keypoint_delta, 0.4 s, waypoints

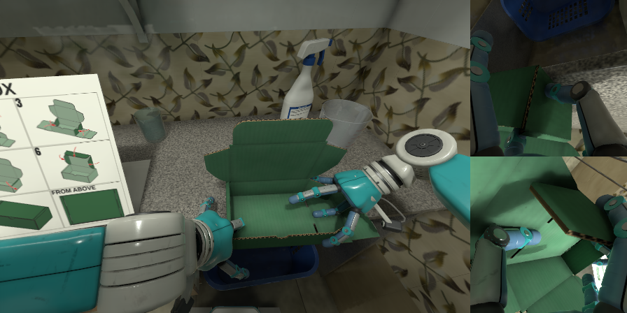R 169 358 190, -70 71 -10, -71 -71 -3, 79, tips 0 -20 120, 67 0 121, 0 73 123, -70 0 122. L -18 361 142, 29 86 43, -83 45 -32, 6, tips 0 3 120, 76 0 121, 0 -17 121, -76 0 122. Base. Head 0 45. Camera 383, 0 71 71, 100 0 0

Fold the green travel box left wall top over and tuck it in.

R517480497515513508491497506t500486504i489500503m500500500r508500502 L501501502505498501495503497t500494496i501500500m500514493r500500500 B500500500
